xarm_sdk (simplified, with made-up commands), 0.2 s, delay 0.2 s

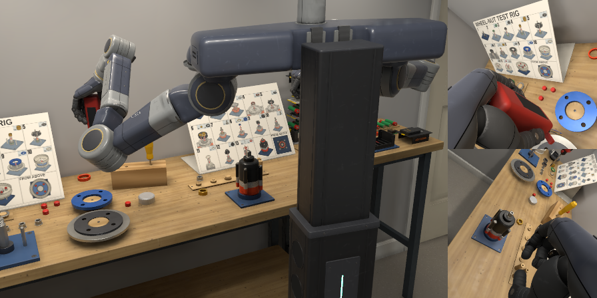R 477 -189 306, -1 -1 -100, -9 100 -1, 7, tips 18 31 106, 18 63 108, 6 44 74, -10 40 66, -21 39 59. L 460 480 315, 1 0 -100, -56 -83 -1, 34, tips 24 -21 124, 20 -72 125, 4 -68 125, -12 -62 121, -28 -66 109. Base. Camera -989 464 743, 91 -23 -36, -26 -97 -2
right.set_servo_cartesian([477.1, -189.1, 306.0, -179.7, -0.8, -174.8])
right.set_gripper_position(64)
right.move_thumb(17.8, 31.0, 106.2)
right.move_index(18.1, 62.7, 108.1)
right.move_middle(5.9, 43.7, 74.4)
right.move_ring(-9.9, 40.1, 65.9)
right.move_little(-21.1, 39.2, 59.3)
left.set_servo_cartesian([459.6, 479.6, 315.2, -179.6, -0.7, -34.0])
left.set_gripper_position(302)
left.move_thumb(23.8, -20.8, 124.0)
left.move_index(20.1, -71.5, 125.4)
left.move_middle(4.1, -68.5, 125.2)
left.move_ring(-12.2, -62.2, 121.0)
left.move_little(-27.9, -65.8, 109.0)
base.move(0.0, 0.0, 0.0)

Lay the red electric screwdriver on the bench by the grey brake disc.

right.set_servo_cartesian([477.0, -189.4, 305.5, -179.8, -0.8, -174.8])
right.set_gripper_position(62)
right.move_thumb(17.6, 30.4, 106.7)
right.move_index(18.1, 62.4, 108.0)
right.move_middle(5.8, 43.1, 73.7)
right.move_ring(-9.9, 40.0, 65.9)
right.move_little(-20.9, 39.1, 59.3)
left.set_servo_cartesian([432.7, 490.2, 316.3, -179.9, -0.4, -24.1])
left.set_gripper_position(167)
left.move_thumb(23.5, -65.8, 104.0)
left.move_index(20.2, -44.2, 115.8)
left.move_middle(4.8, -55.9, 120.5)
left.move_ring(-11.7, -59.8, 120.3)
left.move_little(-27.8, -65.7, 109.0)
